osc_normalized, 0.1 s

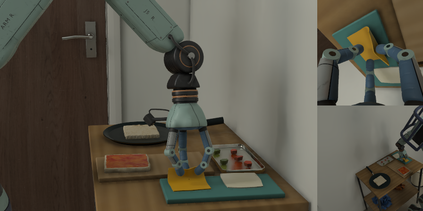R 445 -124 46, -1 -25 -97, 89 44 -13, 28, tips 0 -23 146, 19 10 146, -19 11 146. Base. Camera 143 -1168 457, 21 95 -24, 98 -22 0

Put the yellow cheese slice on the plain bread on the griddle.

[0.002, 0.006, 0.000, 0.000, 0.000, 0.000, 0.66, 0.000, -0.008, -0.005, 0.000, 0.000, 0.000, -0.010, 0.005, -0.006, 0.000, 0.000, 0.000]
